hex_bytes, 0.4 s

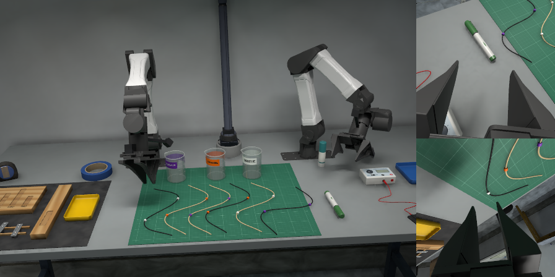R -210 633 1133, 1 90 -43, 88 -21 -43, 31. L 412 619 1216, -44 60 -67, -80 7 59, 75. Camera 1535, -2 40 91, 100 4 0

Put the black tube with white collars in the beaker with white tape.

8BB8EC9D392E7555D795C800800800800800800000
